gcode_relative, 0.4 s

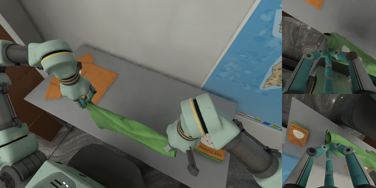R 326 -195 379, 0 -1 -100, 0 100 -1, 3, tips 0 -6 147, 9 6 147, -10 7 147. L 323 180 379, 0 0 -100, 87 -50 0, 1, tips 0 11 144, 6 -5 142, -5 -4 142. Base. Camera 160 -128 888, 49 21 -85, 43 -90 3

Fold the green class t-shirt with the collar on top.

T1 G91 G1 X0.0 Y0.0 Z0.0 A0.0 B0.0 C0.0 S28.5
T2 G91 G1 X0.0 Y0.0 Z0.0 A0.0 B0.0 C0.0 S8.3
